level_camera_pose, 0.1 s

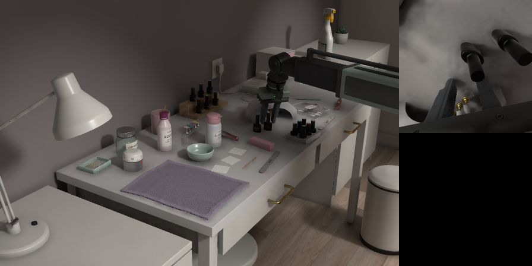R 264 687 1831, -9 95 30, -96 -1 -27, 33. Camera 709, 0 38 93, 100 0 0
R566672708491595530404499473033

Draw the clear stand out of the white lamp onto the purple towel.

R566672708492595529404500473033
